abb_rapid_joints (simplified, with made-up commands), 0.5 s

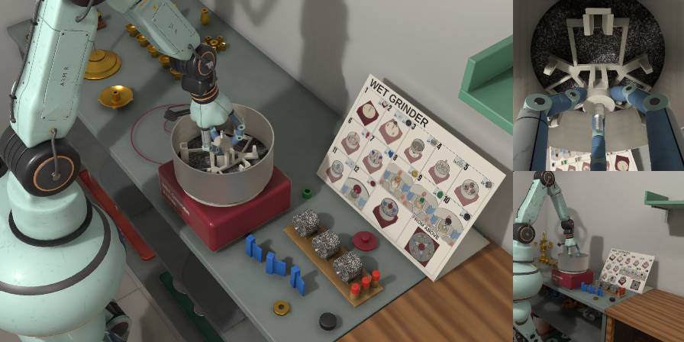R joints -1 13 133 -18 20 -12, 390 -20 216, 18 -10 -98, 87 49 11, 34, tips 0 -25 145, 23 12 146, -21 12 146. Torso joints 312. Base. Camera -258 -1009 1365, 41 55 -73, 80 -60 0
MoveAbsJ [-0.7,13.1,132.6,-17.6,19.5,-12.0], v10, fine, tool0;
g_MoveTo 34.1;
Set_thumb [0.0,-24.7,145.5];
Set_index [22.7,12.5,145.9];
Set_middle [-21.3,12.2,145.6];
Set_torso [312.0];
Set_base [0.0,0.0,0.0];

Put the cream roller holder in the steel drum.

MoveAbsJ [-0.7,14.8,132.9,-19.5,17.6,-10.0], v30, fine, tool0;
g_MoveTo 21.6;
Set_thumb [0.0,-25.8,145.5];
Set_index [23.7,12.6,145.9];
Set_middle [-22.4,12.2,145.6];
